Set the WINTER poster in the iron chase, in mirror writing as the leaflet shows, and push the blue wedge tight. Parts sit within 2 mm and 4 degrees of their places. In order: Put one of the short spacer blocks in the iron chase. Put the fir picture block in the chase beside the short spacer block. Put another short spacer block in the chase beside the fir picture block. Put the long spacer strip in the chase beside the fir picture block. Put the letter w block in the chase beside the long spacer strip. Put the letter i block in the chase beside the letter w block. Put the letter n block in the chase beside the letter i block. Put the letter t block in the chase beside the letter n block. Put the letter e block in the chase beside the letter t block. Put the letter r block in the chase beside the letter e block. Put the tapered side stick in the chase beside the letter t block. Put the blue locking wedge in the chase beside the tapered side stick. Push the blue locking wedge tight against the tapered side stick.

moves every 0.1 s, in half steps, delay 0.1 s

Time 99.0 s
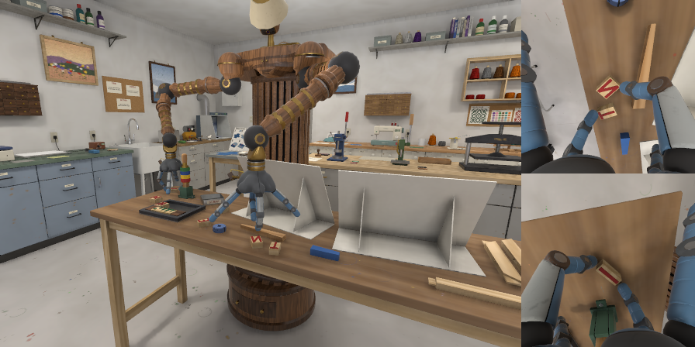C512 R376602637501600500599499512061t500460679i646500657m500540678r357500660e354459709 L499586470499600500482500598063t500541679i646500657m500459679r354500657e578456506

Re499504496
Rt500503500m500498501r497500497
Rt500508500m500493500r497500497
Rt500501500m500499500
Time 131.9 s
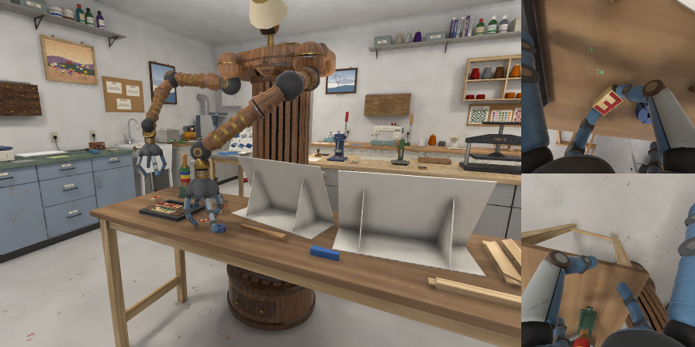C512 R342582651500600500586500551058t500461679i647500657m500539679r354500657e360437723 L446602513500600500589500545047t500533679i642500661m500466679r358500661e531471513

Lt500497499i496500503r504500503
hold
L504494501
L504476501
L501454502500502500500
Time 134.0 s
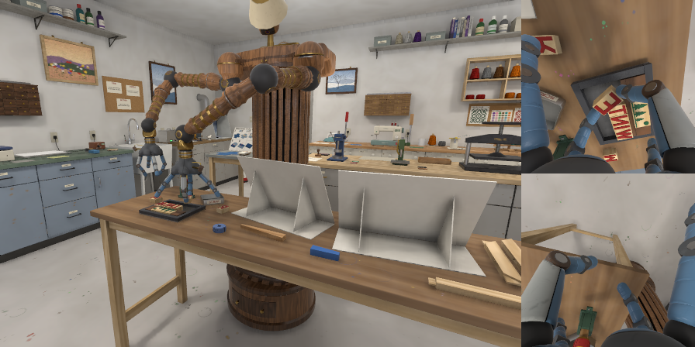C512 R342582651500600500586500551058t500461679i647500657m500539679r354500657e360437723 L420588549500600500496500400046t500532679i636500666m500466679r365500666e507463524

L486508523500550500500
L495510511498534500500
L501506502498516500500
L504500501500504502500
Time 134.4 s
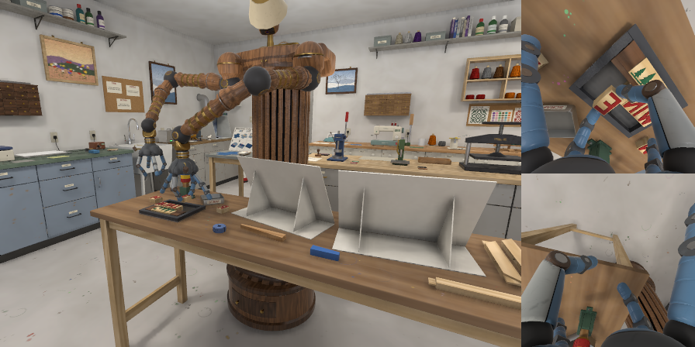C512 R342582651500600500586500551058t500461679i647500657m500539679r354500657e360437723 L416589555501600499457500410046t500532679i636500666m500466679r365500666e501465528

hold
hold
L502520499502500500500
L503542497
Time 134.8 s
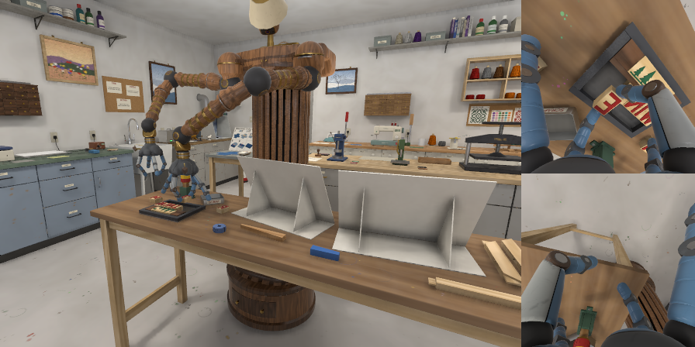C512 R343582651500600500586500551058t500461679i647500657m500539679r354500657e360437723 L416590555500600499455499411046t500532679i636500666m500466679r365500666e502465528

L504550499e492536515
L502540500e485528517
L499524506m500504499r499500499
L495506505500502500500t500498499m500503499
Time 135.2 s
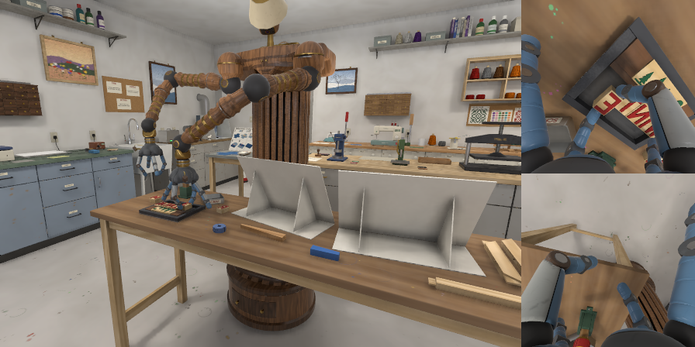C512 R342582651500600500586500551058t500461679i647500657m500539679r354500657e360437723 L416600554500600500455500411046t500532679i636500666m500466679r365500666e500472530

L497500503t500499500m500501500r501500500
Lt500501500m500499500r501500501
Lt500501500
Lt500502500m500498500
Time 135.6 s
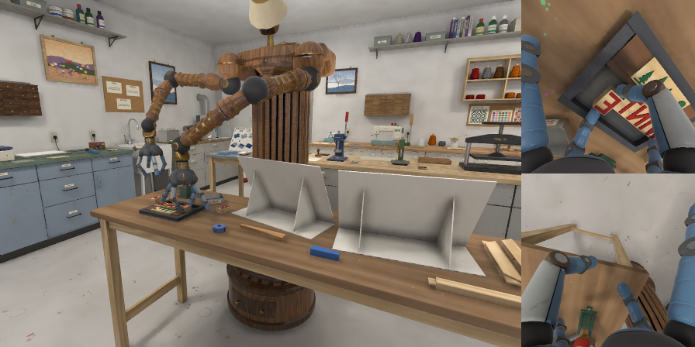C512 R342582651500600500586500551058t500461679i647500657m500539679r354500657e360437723 L415601555500600500454500411047t500533679i636500666m500466679r364500665e500473531

Lt500503500m500497500
Lt500504500m500496500
hold
L502498500
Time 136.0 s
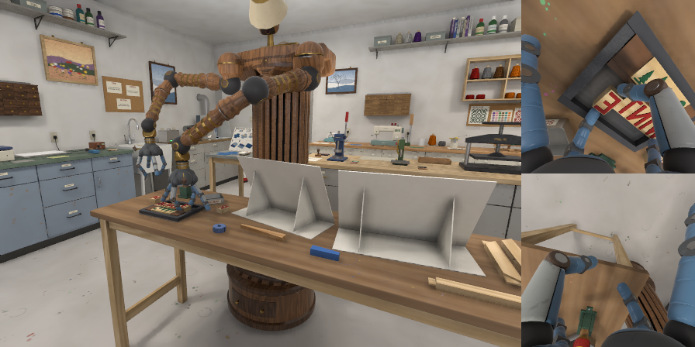C512 R342582651500600500586500551058t500461679i647500657m500539679r354500657e360437723 L415601555500600500454500411053t500536679i636500666m500463679r364500666e500473531

Lm500499500
L504498501498500501500t500501500r501500501
L506494501490500506500t500502500
L510488502483500508500t500501500
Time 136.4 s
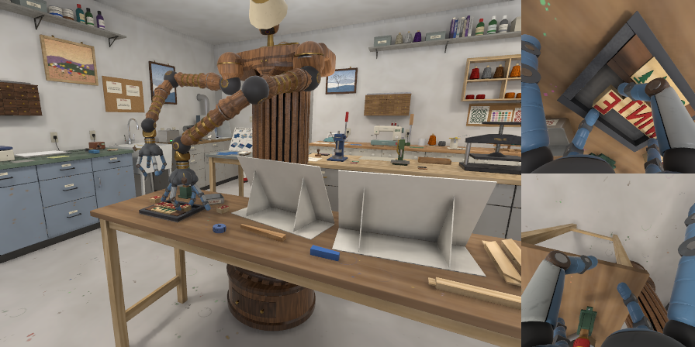C512 R342582651500600500586500551058t500461679i647500657m500539679r354500657e360437723 L415600555499600499454498411056t500538679i636500666m500462679r364500666e500473531

L511486505481500510500
L508486502481500510500i502500498r498500498e486472507
L494492484488500505500i506500495r494500495e483486510
L477496469i508500494r492500493
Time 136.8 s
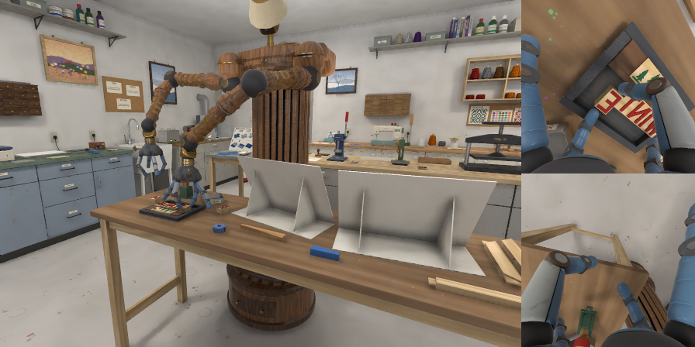C512 R343581651500600500586500551058t500461679i647500657m500539679r354500657e360437723 L416598554492599485455484412057t500539679i636500665m500461679r364500666e499467530

L482500475i506500496r492500494
L491496485i504500497
L498498493
L499498496i501500499
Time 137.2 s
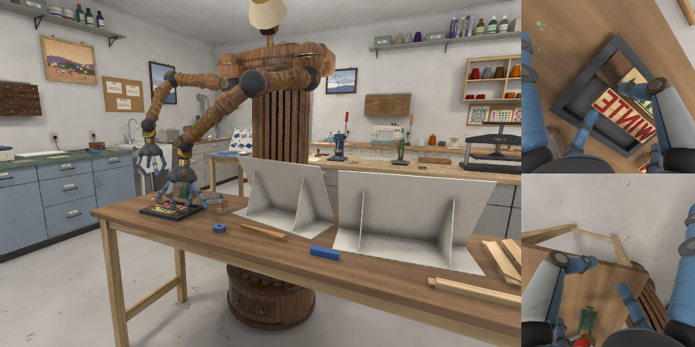C512 R342582650500600500586500551058t500461679i647500657m500539679r354500657e360437723 L412598549493599485455484412058t500539679i644500659m500461679r355500659e497467531

L503498503
L508498510
L508498510
Li501500499r499500499
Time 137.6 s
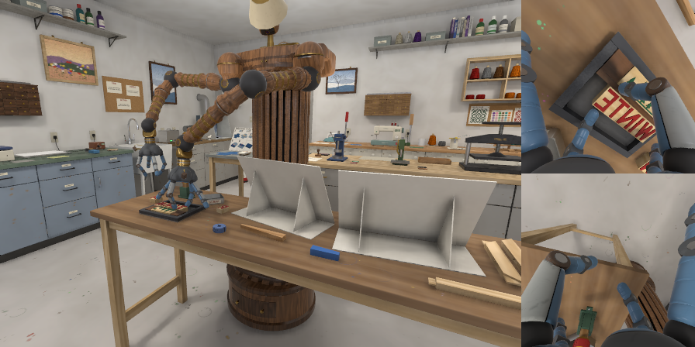C512 R342582651500600500586500551058t500461679i647500657m500539679r354500657e360437723 L412598550492599485455483412058t500539679i644500659m500461679r355500659e498467531

hold
Li501500499
L502496500
L504478499505500497500
L509458498510500494500t500503500m500498500e506482491
